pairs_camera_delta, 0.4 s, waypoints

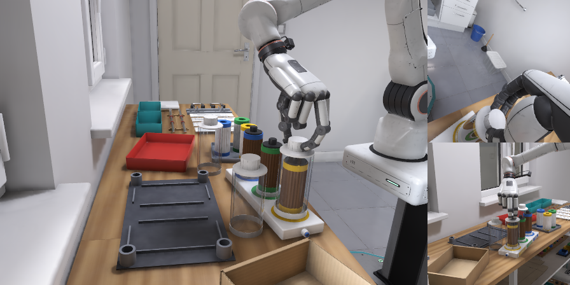R 196 -8 816, -4 94 33, 68 27 -68, 34, tips 22 38 176, 35 93 178, 9 94 178, -15 61 79, -32 59 72. Base. Camera 484, 3 -94 -33

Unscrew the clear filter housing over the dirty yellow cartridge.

position x=+0 y=+0 z=+0 rotation rx=+0.8 ry=-13.3 rz=-5.5 grip=-15 thumb thumb_x=+2 thumb_y=+34 thumb_z=-11 index index_x=-3 index_y=-18 index_z=-5 middle middle_x=-1 middle_y=-15 middle_z=-6 ring ring_x=+0 ring_y=+0 ring_z=+0 little little_x=+1 little_y=+0 little_z=+1 | base forward=+0 left=+0 turn_left=+0.0
